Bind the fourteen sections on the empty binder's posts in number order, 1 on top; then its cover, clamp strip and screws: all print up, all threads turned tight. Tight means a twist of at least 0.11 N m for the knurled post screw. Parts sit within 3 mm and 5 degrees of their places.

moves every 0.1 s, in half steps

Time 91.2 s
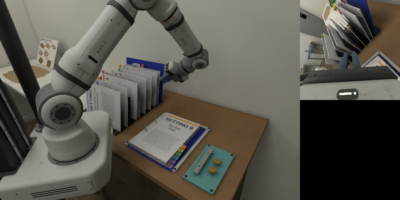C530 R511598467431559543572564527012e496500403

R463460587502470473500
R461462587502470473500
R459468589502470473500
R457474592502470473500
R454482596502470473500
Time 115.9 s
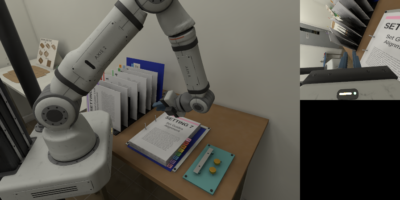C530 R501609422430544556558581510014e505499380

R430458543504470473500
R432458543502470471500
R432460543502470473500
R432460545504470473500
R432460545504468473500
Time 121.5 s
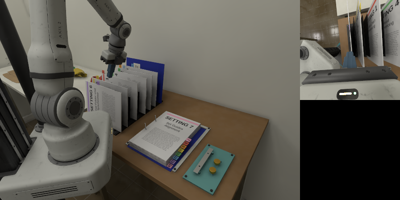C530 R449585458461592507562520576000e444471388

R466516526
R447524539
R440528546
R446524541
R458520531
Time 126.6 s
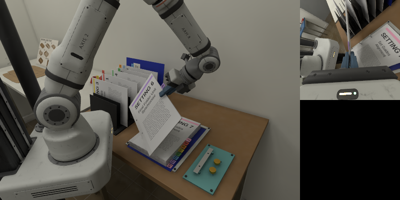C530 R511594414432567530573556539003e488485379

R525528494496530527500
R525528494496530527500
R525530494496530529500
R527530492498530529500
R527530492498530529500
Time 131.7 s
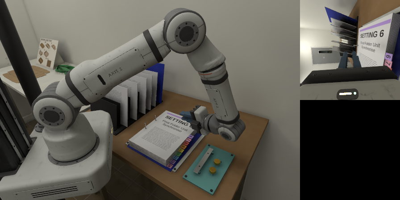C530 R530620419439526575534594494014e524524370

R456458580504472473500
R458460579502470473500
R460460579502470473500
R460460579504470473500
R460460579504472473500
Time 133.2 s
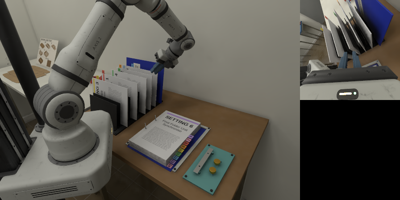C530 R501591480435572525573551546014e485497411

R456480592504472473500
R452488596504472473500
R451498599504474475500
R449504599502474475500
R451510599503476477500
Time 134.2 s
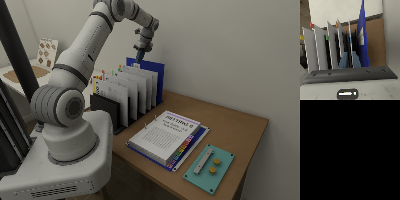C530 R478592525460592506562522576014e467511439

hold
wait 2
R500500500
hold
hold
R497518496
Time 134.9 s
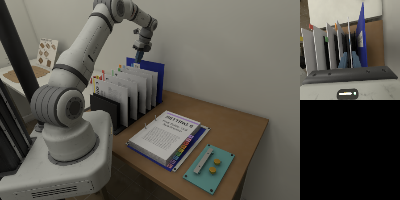C530 R478592526461592507561521576014e466512440

R495536495500500498500
R495550491
R495550491
R495548491
R495540493
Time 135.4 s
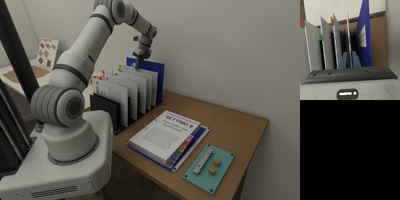C530 R477603524461592507561520576014e466514441

R495522497
R498508498
hold
R500500500500500500485
hold
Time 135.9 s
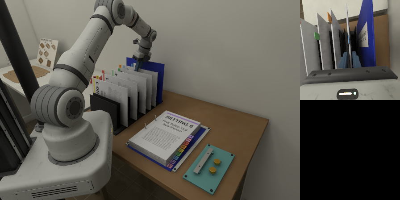C530 R476606524461592507561520576014e466514441

hold
hold
hold
hold
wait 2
R506474499
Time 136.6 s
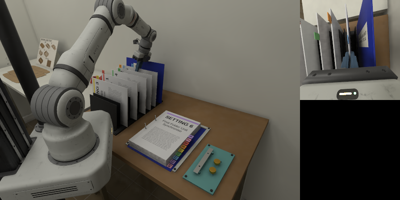C530 R476606524461592507561520576003e466514441

R512448498
R529420491
R545412479
R567422463
R583442447
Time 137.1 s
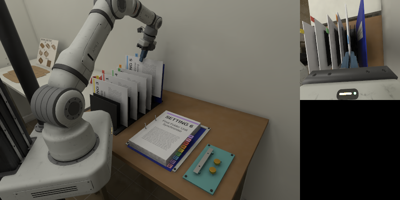C530 R487588519461592507562520576003e469508436

R591466433
R594480429
R594486427
R594486427
R594486427
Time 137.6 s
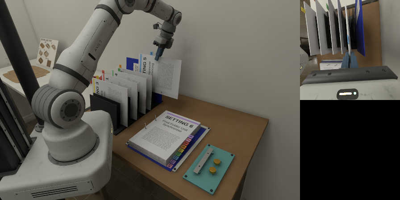C530 R510583501461592507561520576003e478504426

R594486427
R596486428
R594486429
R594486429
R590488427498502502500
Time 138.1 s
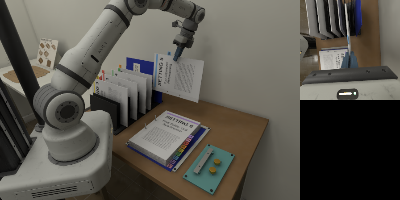C530 R534580482461592507562520576003e489505417

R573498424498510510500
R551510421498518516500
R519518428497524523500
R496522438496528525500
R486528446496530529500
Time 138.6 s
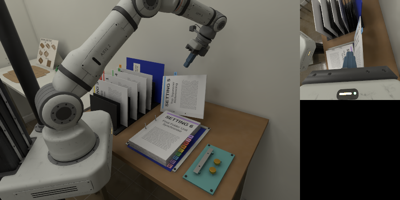C530 R542583465448584513570533564000e498506408

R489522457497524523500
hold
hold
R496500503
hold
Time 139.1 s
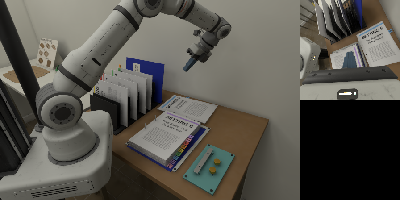C530 R540586461443580517572539558000e500506405

hold
R500500500
R501506504502498498536
R506520511505490491500
R512538522510480484500
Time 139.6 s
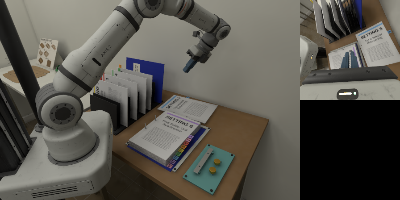C530 R541588462445582516571535562009e500506405

R518556536516468475500
R521570543520460471500
R523572545519456469500
R523570547517456469500
R521568547517456469500
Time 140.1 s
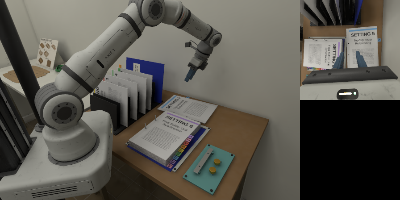C530 R547605473462591513549508587036e501513413

R519566546515454469500
R519560546516454471500
R517558546514454472500
R516558548514452472500
R514556548512452470500
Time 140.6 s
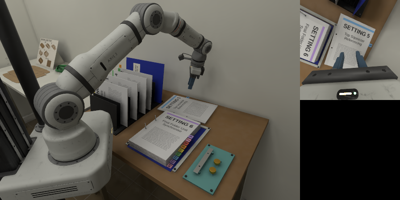C530 R551620485480597513510489599036e501521421

R514552548512452472500
R512550549512452472500
R510548549510452472500
R508546549508452472500
R506544550508450472500
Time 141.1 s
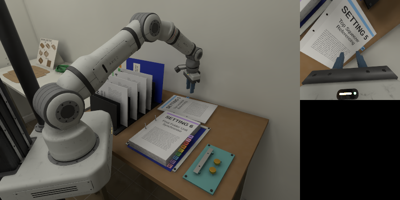C530 R554633497498599516466485593036e498529429

R504544550508450472500
R502540552508452470500
R500538553506452471500
R496536553504450473500
R495534549504454475500
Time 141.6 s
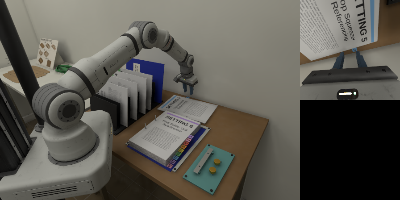C530 R554643510513597523427494568036e495537436

R494526541503464479500
R496516527504476485500
R498506514501488492500
hold
R500500500
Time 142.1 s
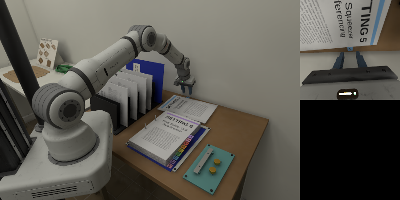C530 R554646515519595526418501557036e494541439

hold
hold
hold
R501514506
R504530510502500500500
R506540511
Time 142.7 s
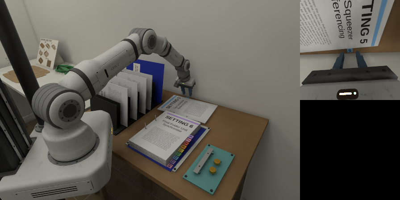C530 R554650517519595527418500557036e494544439

R507532509
R505524505
R503518504
R500512502
hold
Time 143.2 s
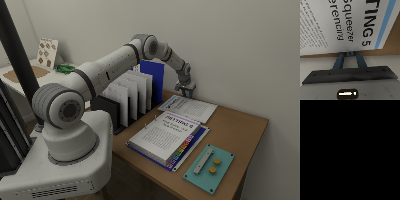C530 R555654518519594527418500557036e495550440

hold
R500502500500498500464
hold
hold
hold
hold
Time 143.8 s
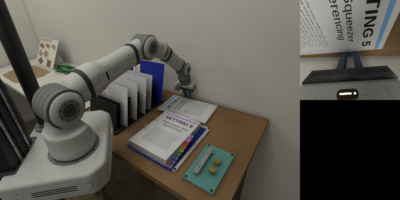C530 R555654518519594527417500556019e495550440

hold
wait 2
R500496498
R502490498
R505480493
R509474491
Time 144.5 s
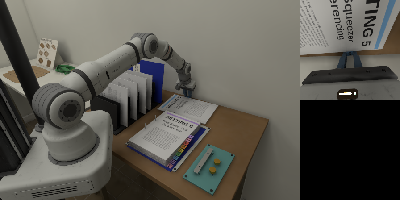C530 R556652517518594527417500556019e495548440

R508472489
R508474489498500500500
R508474487
R506476487
R503486491
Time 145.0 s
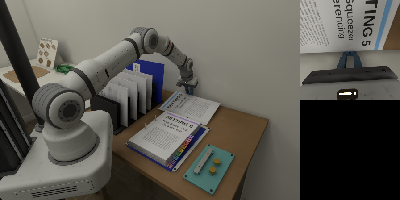C530 R558646515519594527418500557019e496543438

hold
R499500496
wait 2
R497482494
R496466490
R496450488
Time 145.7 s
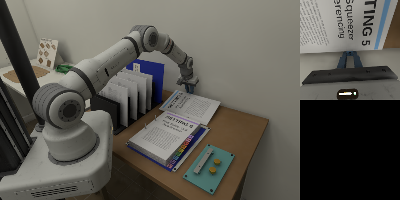C530 R558643514519594527418500557019e495540437

R494448489498500500500
R494444489
R495440491500502500500
R494442489
R494442487
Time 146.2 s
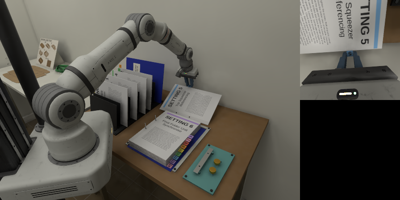C530 R556629511519594527418500558019e493528434

R492444485498502500500
R489444483
R487446480500502500500
R484448478
R484450474
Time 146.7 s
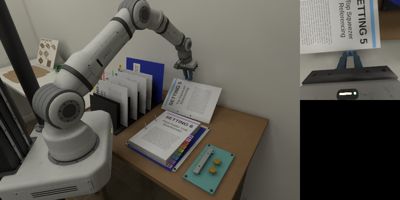C530 R554616507520595526419500559019e489517429

R482452474
R479454471500502500500
R479456469
R477456467
R477458467498502502500
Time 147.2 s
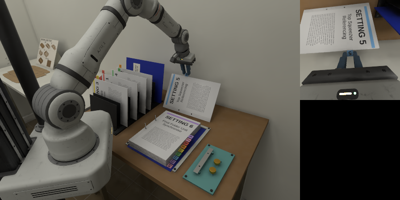C530 R549605499520594526420500560019e484505422

R477458467
R477460467
R477460467
R477462467500502498500
R480466473
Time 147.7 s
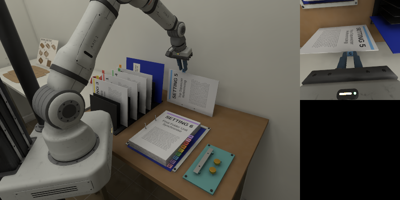C530 R543595491520595526421500561019e478494415

R482474478
R490486487
R497496494
R500502500
hold
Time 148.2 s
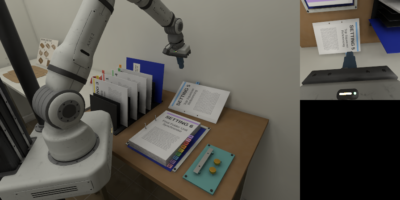C530 R541592488520595525421500561000e476491412

R500498500
R500500500500500500532
R505514505502500500500
R514534512504498497500
R526560522506496497500
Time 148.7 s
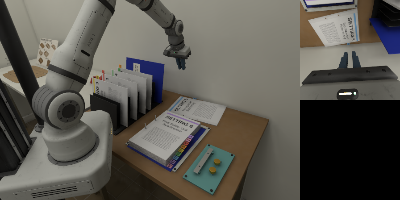C530 R542595489521594526421500561017e477493413

R533578531507496495500
R538592535509496495500
R538594537509496493500
R540594534509496493500
R540594536511496492500
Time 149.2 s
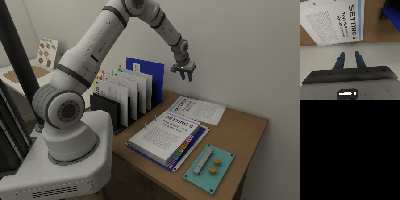C530 R551617498524591533418500558032e487508423

R540596536511494494500
R540596536511494494500
R538592537509496495500
R536586535509496493500
R529570528507496495500
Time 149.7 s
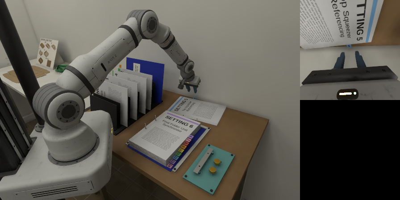C530 R561640507527587541416500554032e496529431

R523552521505496495500
R514528512504498497500
hold
hold
hold
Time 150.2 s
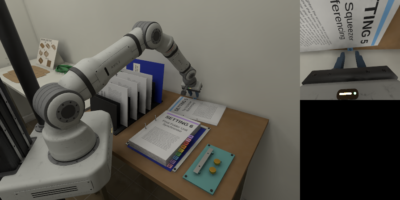C530 R564647509528585544415500553032e499537432

hold
R503510508
R506522513
R506528515
R506524511
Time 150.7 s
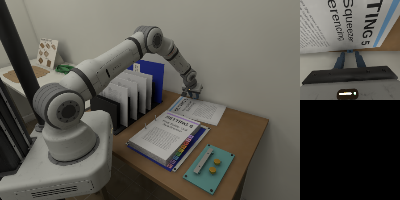C530 R565651512527585544415500553032e500541434

R505518507502500500500
R503516504
hold
hold
R500502500
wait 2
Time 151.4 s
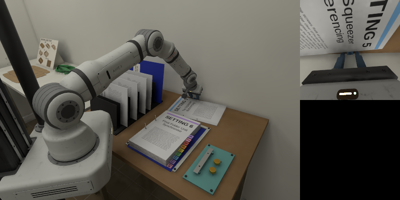C530 R565654512528585545415500553032e500545434

R500502500500500500468
hold
hold
hold
hold
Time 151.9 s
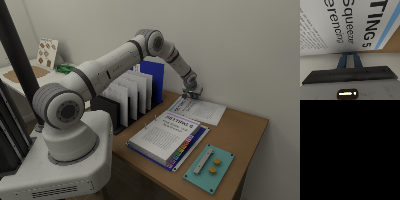C530 R566654512528585545415500553019e500544434

hold
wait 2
R498486500
R498470498
R498456498
R497452494
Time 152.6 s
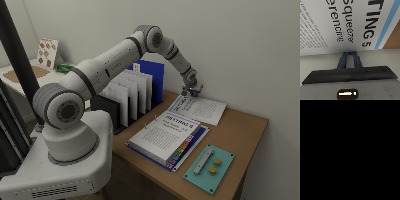C530 R565648512528585545415500553019e499541433

R497454494
R495454493
R495454491
R492454489
R492456487
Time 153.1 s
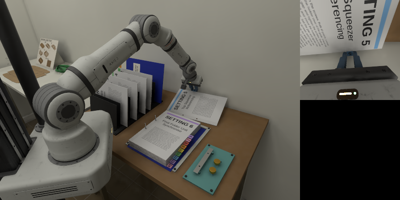C530 R564637510528585545415500553019e497531431

R492458487
R492458485
R491458483
R489458481498500500500
R489460481
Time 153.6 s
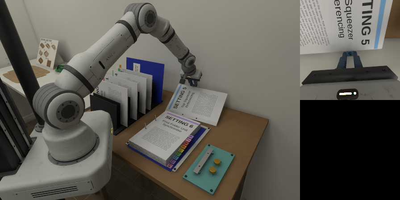C530 R562627506528585545415500553019e495521427

R487460482
R489462481
R489466481
R492474485
R495486493
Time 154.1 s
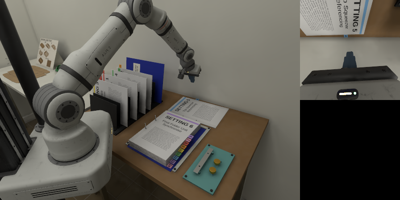C530 R559619502528585544415500553000e492513423

hold
R500500500
R496506503500500502500
R488518512501502506500
R477534524502504510500
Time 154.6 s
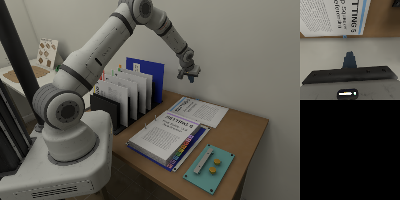C530 R558621503526586544416498554000e492513424

R467550537502504514500
R462560544503504518500
R457570547501506520500
R455572549501506522500
R453572550503506522500
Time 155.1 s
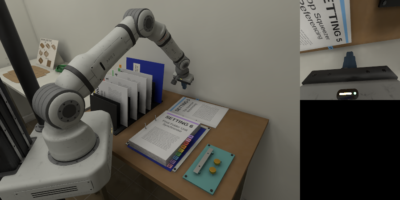C530 R548637515514588545420483557000e492526432

R458566545503506518500
R469560533502504514500
R481552521502502510500
R493542509
R500532500
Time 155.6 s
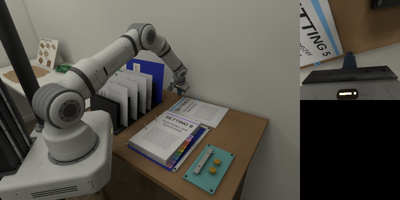C530 R542651521507589546423475559000e493539438

R503524495
R509516493
R515508490502500498500
R522502482504502497500
R529500475
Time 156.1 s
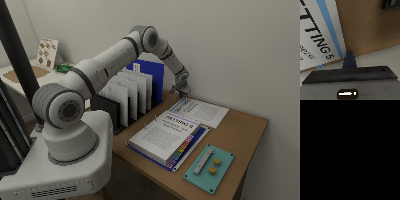C530 R545653519508588547423475559000e495541438

R538500470504504497500
R541500467504504497500
R543500467503506495500
R545500467503506495500
R543500467505506495500
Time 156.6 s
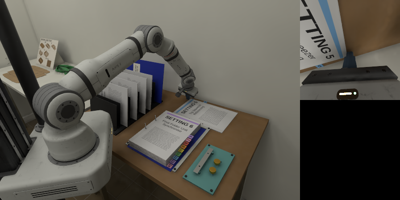C530 R556653511512586550425475561000e500540433

R545500465505506495500
R543498465505506495500
R543498465504506497500
R543498467504506497500
R545500467503506495500
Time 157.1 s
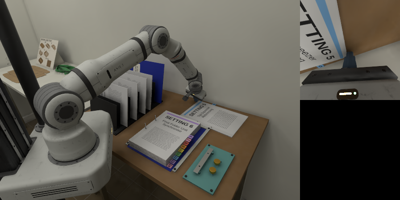C530 R567653502518583552427475564000e505540427

R545500467503506495500
R545500467503508495500
R548500468503510495500
R546500469503510495500
R546500469504510497500
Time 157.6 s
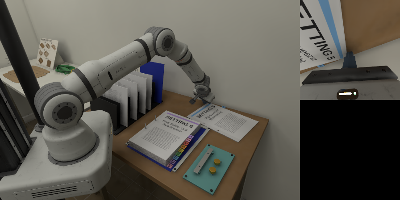C530 R578653494524581554431475568000e510541422

R546502469504510497500
R548500468502512498500
R546500469501512496500
R546498471503514495500
R544500471503514495500
